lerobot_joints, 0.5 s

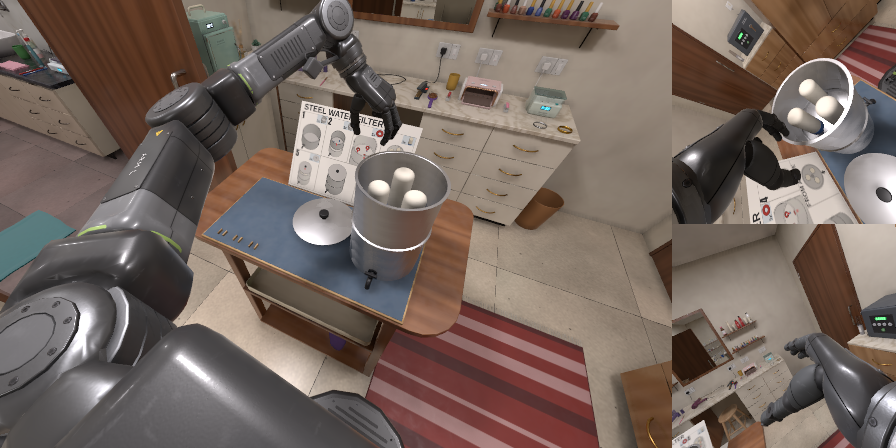R joints 13 50 70 139 -98 91 -104, 282 -368 1372, 75 60 -30, 67 -67 32, 96, tips 15 -12 123, 21 106 124, 4 106 125, -13 107 122, -28 104 102. L joints 92 39 -71 60 110 -86 -68, 578 270 1165, 17 3 -98, -5 100 2, 54, tips 15 -12 125, 24 -81 125, 7 -81 125, -10 -41 63, -21 -39 59. Torso joints 379. Base. Head 30 48. Camera 60 72 1472, 58 32 -75, 50 -87 2
{"right_j1.pos": 13.0, "right_j2.pos": 49.8, "right_j3.pos": 70.2, "right_j4.pos": 138.9, "right_j5.pos": -98.4, "right_j6.pos": 91.5, "right_j7.pos": -104.4, "right_grip.pos": 100, "right_thumb_x.pos": 15.0, "right_thumb_y.pos": -12.1, "right_thumb_z.pos": 123.1, "right_index_x.pos": 21.1, "right_index_y.pos": 105.7, "right_index_z.pos": 124.2, "right_middle_x.pos": 4.0, "right_middle_y.pos": 106.4, "right_middle_z.pos": 125.3, "right_ring_x.pos": -12.5, "right_ring_y.pos": 106.7, "right_ring_z.pos": 121.6, "right_little_x.pos": -28.1, "right_little_y.pos": 104.4, "right_little_z.pos": 102.2, "left_j1.pos": 92.2, "left_j2.pos": 39.2, "left_j3.pos": -71.4, "left_j4.pos": 59.7, "left_j5.pos": 109.5, "left_j6.pos": -85.8, "left_j7.pos": -68.0, "left_grip.pos": 56, "left_thumb_x.pos": 15.3, "left_thumb_y.pos": -12.1, "left_thumb_z.pos": 124.8, "left_index_x.pos": 24.3, "left_index_y.pos": -80.9, "left_index_z.pos": 125.3, "left_middle_x.pos": 6.5, "left_middle_y.pos": -81.1, "left_middle_z.pos": 125.5, "left_ring_x.pos": -9.7, "left_ring_y.pos": -40.6, "left_ring_z.pos": 63.5, "left_little_x.pos": -21.3, "left_little_y.pos": -39.0, "left_little_z.pos": 58.7, "t1.pos": 379.5, "forward.pos": 0.0, "left.pos": 0.0, "turn_left.pos": 0.0, "pan.pos": 29.9, "tilt.pos": 48.1}

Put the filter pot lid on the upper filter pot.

{"right_j1.pos": 12.9, "right_j2.pos": 49.6, "right_j3.pos": 70.3, "right_j4.pos": 138.7, "right_j5.pos": -98.4, "right_j6.pos": 91.5, "right_j7.pos": -104.6, "right_grip.pos": 100, "right_thumb_x.pos": 14.9, "right_thumb_y.pos": -12.0, "right_thumb_z.pos": 123.1, "right_index_x.pos": 21.1, "right_index_y.pos": 105.6, "right_index_z.pos": 124.2, "right_middle_x.pos": 3.9, "right_middle_y.pos": 106.3, "right_middle_z.pos": 125.3, "right_ring_x.pos": -12.6, "right_ring_y.pos": 106.7, "right_ring_z.pos": 121.6, "right_little_x.pos": -28.2, "right_little_y.pos": 104.3, "right_little_z.pos": 102.2, "left_j1.pos": 80.1, "left_j2.pos": 56.0, "left_j3.pos": -69.3, "left_j4.pos": 74.4, "left_j5.pos": 106.7, "left_j6.pos": -71.1, "left_j7.pos": -74.6, "left_grip.pos": 55, "left_thumb_x.pos": 15.4, "left_thumb_y.pos": -12.2, "left_thumb_z.pos": 124.8, "left_index_x.pos": 24.2, "left_index_y.pos": -81.1, "left_index_z.pos": 125.3, "left_middle_x.pos": 6.5, "left_middle_y.pos": -81.2, "left_middle_z.pos": 125.4, "left_ring_x.pos": -9.7, "left_ring_y.pos": -40.6, "left_ring_z.pos": 65.8, "left_little_x.pos": -21.5, "left_little_y.pos": -39.1, "left_little_z.pos": 59.9, "t1.pos": 379.7, "forward.pos": 0.0, "left.pos": 0.0, "turn_left.pos": 0.0, "pan.pos": 29.9, "tilt.pos": 48.1}
